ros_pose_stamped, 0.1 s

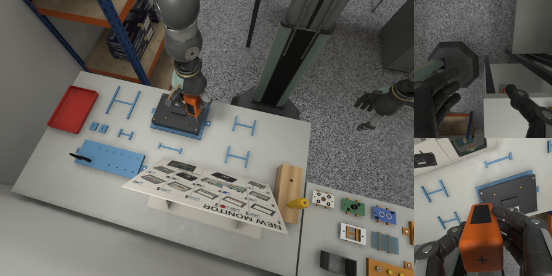R 484 -350 240, 0 0 -100, -22 -98 0, 36, tips 0 -28 145, 23 22 146, 0 26 146, -23 24 146. L 331 224 129, -1 0 -100, 99 -11 -1, 69, tips 0 44 145, 23 -43 147, 0 -43 147, -23 -43 147. Base. Camera 782 -214 789, -33 -11 -94, -26 97 -2
right_pose: {position: {x: 0.4842, y: -0.3499, z: 0.2397}, orientation: {x: -0.994, y: 0.110, z: -0.002, w: 0.000}}
right_gripper: {position: 0.0358}
right_thumb: {thumb_x: 0.0000, thumb_y: -0.0280, thumb_z: 0.1447}
right_index: {index_x: 0.0230, index_y: 0.0217, index_z: 0.1461}
right_middle: {middle_x: 0.0000, middle_y: 0.0255, middle_z: 0.1461}
right_ring: {ring_x: -0.0230, ring_y: 0.0235, ring_z: 0.1465}
left_pose: {position: {x: 0.3309, y: 0.2245, z: 0.1294}, orientation: {x: -0.744, y: -0.668, z: 0.002, w: 0.005}}
left_gripper: {position: 0.0688}
left_thumb: {thumb_x: 0.0000, thumb_y: 0.0440, thumb_z: 0.1451}
left_index: {index_x: 0.0230, index_y: -0.0425, index_z: 0.1469}
left_middle: {middle_x: 0.0000, middle_y: -0.0425, middle_z: 0.1469}
left_ring: {ring_x: -0.0230, ring_y: -0.0425, ring_z: 0.1469}
base: {forward: 0.0000, left: 0.0000, turn_left: 0.000}

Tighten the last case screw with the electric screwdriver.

right_pose: {position: {x: 0.4991, y: -0.3500, z: 0.2370}, orientation: {x: -0.994, y: 0.110, z: -0.004, w: 0.000}}
right_gripper: {position: 0.0209}
right_thumb: {thumb_x: 0.0000, thumb_y: 0.0014, thumb_z: 0.1335}
right_index: {index_x: 0.0230, index_y: 0.0067, index_z: 0.1409}
right_middle: {middle_x: 0.0000, middle_y: 0.0084, middle_z: 0.1409}
right_ring: {ring_x: -0.0230, ring_y: 0.0074, ring_z: 0.1417}
left_pose: {position: {x: 0.3301, y: 0.2245, z: 0.1297}, orientation: {x: -0.744, y: -0.668, z: 0.001, w: 0.004}}
left_gripper: {position: 0.0692}
left_thumb: {thumb_x: 0.0000, thumb_y: 0.0445, thumb_z: 0.1451}
base: {forward: 0.0000, left: -0.0001, turn_left: 0.000}
